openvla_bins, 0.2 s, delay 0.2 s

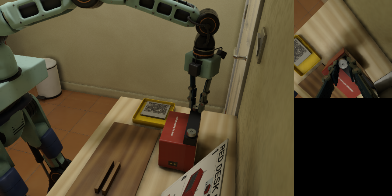R 172 21 887, 0 85 53, 73 36 -57, 24. Base. Camera 660, 0 -85 -53

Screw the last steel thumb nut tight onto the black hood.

128 128 128 128 128 128 83 128 128 128
